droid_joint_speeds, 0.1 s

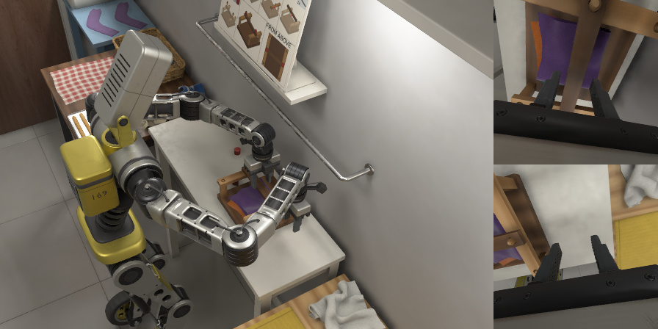R joints 102 69 -99 101 -85 91 33, 428 -357 162, 0 0 -100, -2 -100 0, 46. L joints 85 -16 -81 54 80 -95 -21, 448 -143 135, 0 0 -100, 100 -1 0, 46. Torso joints 436. Base. Camera -246 -1232 1485, 36 61 -70, 87 -49 1

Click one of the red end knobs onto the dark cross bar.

[0.00, 0.00, 0.00, 0.00, 0.00, 0.00, 0.01, 0.58, 0.02, 0.22, 0.09, 0.35, 0.01, 0.00, 0.12, 0.58, 0.000, 0.000, 0.000, 0.00]
